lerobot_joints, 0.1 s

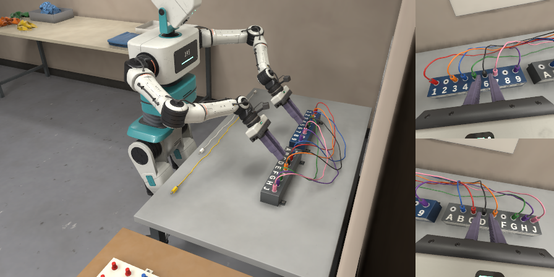R joints 79 33 -96 98 34 -66 80, 632 -132 90, 70 0 -71, 1 -100 1, 23. L joints 91 39 -112 101 37 -55 86, 632 179 93, 71 -1 -71, -2 -100 0, 23. Torso joints 385. Base. Camera 934 -1354 923, -39 76 -52, 90 44 -2
{"right_j1.pos": 78.5, "right_j2.pos": 33.2, "right_j3.pos": -95.9, "right_j4.pos": 98.0, "right_j5.pos": 33.6, "right_j6.pos": -65.8, "right_j7.pos": 80.0, "right_grip.pos": 18, "left_j1.pos": 90.8, "left_j2.pos": 38.7, "left_j3.pos": -111.9, "left_j4.pos": 100.8, "left_j5.pos": 37.2, "left_j6.pos": -55.5, "left_j7.pos": 86.0, "left_grip.pos": 18, "t1.pos": 384.7, "forward.pos": 0.0, "left.pos": 0.0, "turn_left.pos": 0.0}

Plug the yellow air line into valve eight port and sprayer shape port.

{"right_j1.pos": 81.7, "right_j2.pos": 37.4, "right_j3.pos": -96.2, "right_j4.pos": 104.5, "right_j5.pos": 40.6, "right_j6.pos": -69.1, "right_j7.pos": 72.9, "right_grip.pos": 18, "left_j1.pos": 94.8, "left_j2.pos": 41.4, "left_j3.pos": -112.9, "left_j4.pos": 106.5, "left_j5.pos": 44.4, "left_j6.pos": -58.3, "left_j7.pos": 78.0, "left_grip.pos": 18, "t1.pos": 384.8, "forward.pos": 0.0, "left.pos": 0.0, "turn_left.pos": 0.0}
